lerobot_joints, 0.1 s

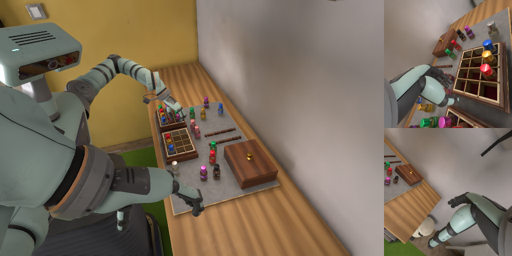R joints -36 101 101 109 150 -126 73, 336 -407 419, 0 0 -100, 100 0 0, 81, tips 13 -10 103, 18 89 104, 3 90 105. L joints 63 84 -50 130 89 -63 46, 454 199 113, 0 1 -100, -78 63 1, 29, tips 13 -19 105, 18 -60 105, 3 -60 106. Torso joints 184. Base. Camera 361 -557 685, 16 75 -64, 96 -27 -7
{"right_j1.pos": -36.4, "right_j2.pos": 101.0, "right_j3.pos": 101.0, "right_j4.pos": 108.5, "right_j5.pos": 150.4, "right_j6.pos": -126.5, "right_j7.pos": 73.1, "right_grip.pos": 100, "right_thumb_x.pos": 12.6, "right_thumb_y.pos": -10.3, "right_thumb_z.pos": 103.3, "right_index_x.pos": 17.8, "right_index_y.pos": 89.0, "right_index_z.pos": 104.3, "right_middle_x.pos": 3.4, "right_middle_y.pos": 89.6, "right_middle_z.pos": 105.3, "left_j1.pos": 62.6, "left_j2.pos": 83.5, "left_j3.pos": -50.5, "left_j4.pos": 130.4, "left_j5.pos": 89.2, "left_j6.pos": -63.3, "left_j7.pos": 46.1, "left_grip.pos": 36, "left_thumb_x.pos": 12.6, "left_thumb_y.pos": -18.6, "left_thumb_z.pos": 104.8, "left_index_x.pos": 17.6, "left_index_y.pos": -60.0, "left_index_z.pos": 105.2, "left_middle_x.pos": 3.5, "left_middle_y.pos": -59.8, "left_middle_z.pos": 105.6, "t1.pos": 183.7, "forward.pos": 0.0, "left.pos": 0.0, "turn_left.pos": 0.0}

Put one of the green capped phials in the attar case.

{"right_j1.pos": -36.4, "right_j2.pos": 101.0, "right_j3.pos": 101.0, "right_j4.pos": 108.5, "right_j5.pos": 150.4, "right_j6.pos": -126.5, "right_j7.pos": 73.2, "right_grip.pos": 100, "right_thumb_x.pos": 12.6, "right_thumb_y.pos": -10.3, "right_thumb_z.pos": 103.3, "right_index_x.pos": 17.8, "right_index_y.pos": 89.0, "right_index_z.pos": 104.3, "right_middle_x.pos": 3.4, "right_middle_y.pos": 89.6, "right_middle_z.pos": 105.3, "left_j1.pos": 61.4, "left_j2.pos": 85.2, "left_j3.pos": -49.6, "left_j4.pos": 121.4, "left_j5.pos": 96.5, "left_j6.pos": -59.5, "left_j7.pos": 31.5, "left_grip.pos": 36, "left_thumb_x.pos": 12.7, "left_thumb_y.pos": -18.4, "left_thumb_z.pos": 104.8, "left_index_x.pos": 17.6, "left_index_y.pos": -59.9, "left_index_z.pos": 105.1, "left_middle_x.pos": 3.5, "left_middle_y.pos": -59.9, "left_middle_z.pos": 105.6, "t1.pos": 183.7, "forward.pos": 0.0, "left.pos": -0.2, "turn_left.pos": 0.0}
